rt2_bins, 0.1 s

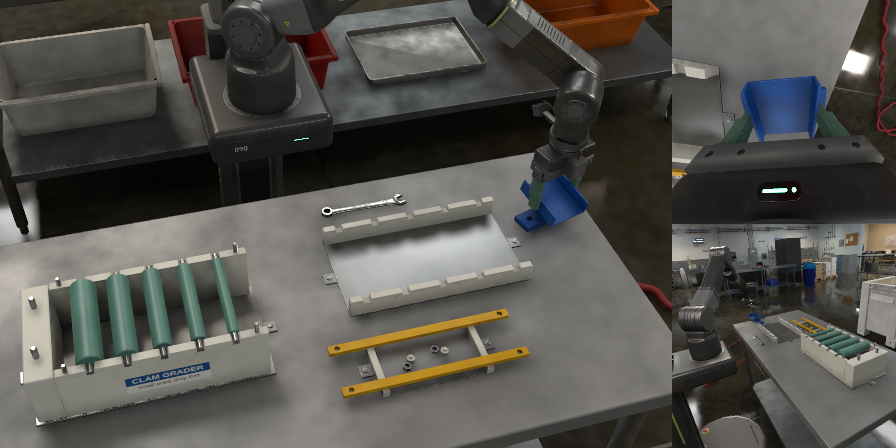R 486 477 54, -1 0 -100, -26 97 0, 84. Base. Camera 1532 -278 1167, -68 21 -70, 28 96 2

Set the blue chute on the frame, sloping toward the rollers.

0 128 127 138 129 128 128 84 128 128 128
